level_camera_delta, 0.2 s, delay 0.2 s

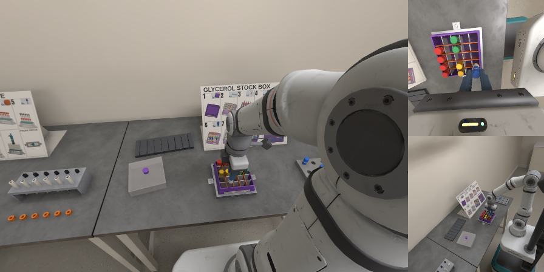R 99 515 362, 0 100 0, 11 0 -99, 18. Base. Camera 1439, 0 68 73, 100 0 0

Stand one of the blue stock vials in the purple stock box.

R500517501500500500495
